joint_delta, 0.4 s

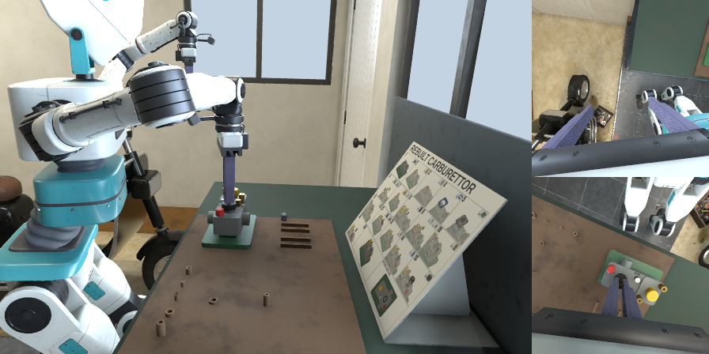R joints 113 43 -103 112 -73 87 -112, 407 -171 127, 0 0 -100, 2 100 0, 9. L joints 169 66 -136 98 -59 115 -153, 336 414 318, 0 0 -100, 0 -100 0, 128. Torso joints 300. Base. Camera 293 -1062 455, 21 93 -29, 98 -22 2

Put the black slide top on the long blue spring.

R540493451501520467999497 L499499500499500500499500 B500500500
